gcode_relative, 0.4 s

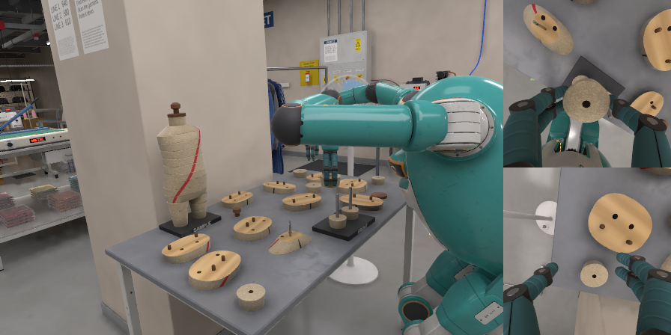R 491 -609 830, 0 0 -100, 13 99 0, 85, tips 0 -52 145, 12 51 146, -12 50 146. L 355 -9 892, 1 0 -100, 12 -99 0, 52, tips 0 35 145, 12 -34 147, -12 -35 146. Base. Camera 253 1020 1195, 32 -92 -24, -95 -31 -7

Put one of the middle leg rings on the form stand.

T2 G91 G1 X-7.3 Y-19.5 Z3.6 A0.0 B0.0 C0.0 S37.2
